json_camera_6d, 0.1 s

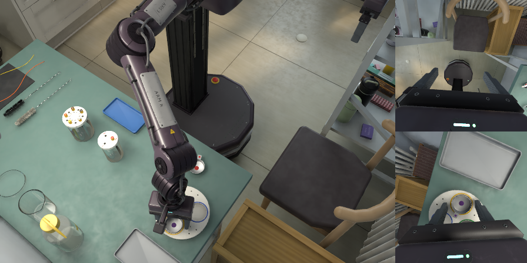R -68 253 976, -1 65 76, -99 -14 10, 66. L 472 -301 992, 1 50 86, -59 70 -40, 110. Camera 1853, -1 -51 -86
{"right": {"position": [-0.068, 0.253, 0.976], "rotation": [-0.170, 0.751, -0.638, -0.985, -0.138, 0.099], "gripper": 0.066}, "left": {"position": [0.472, -0.301, 0.992], "rotation": [0.808, 0.505, -0.303, -0.589, 0.700, -0.403], "gripper": 0.110}}

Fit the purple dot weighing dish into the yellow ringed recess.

{"right": {"position": [-0.069, 0.238, 0.955], "rotation": [-0.170, 0.750, -0.639, -0.985, -0.140, 0.099], "gripper": 0.066}, "left": {"position": [0.473, -0.301, 0.992], "rotation": [0.808, 0.505, -0.304, -0.589, 0.700, -0.404], "gripper": 0.110}}
